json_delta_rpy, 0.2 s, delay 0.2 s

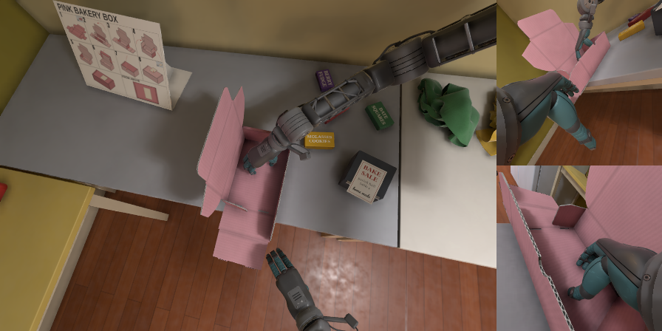R 584 93 798, 1 0 -100, 80 59 1, 51, tips 16 14 124, 22 80 125, 4 80 125, -12 80 122. L 432 384 808, 22 -20 -95, -68 67 -30, 96, tips 15 12 123, 21 -106 124, 4 -106 126, -12 -107 121. Base. Camera 502 321 1545, 17 -28 -95, -96 -27 -9

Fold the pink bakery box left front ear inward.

{"right": {"grip": 0.54}, "left": {"position": {"x": -2.1, "y": -24.9, "z": -2.2}}}
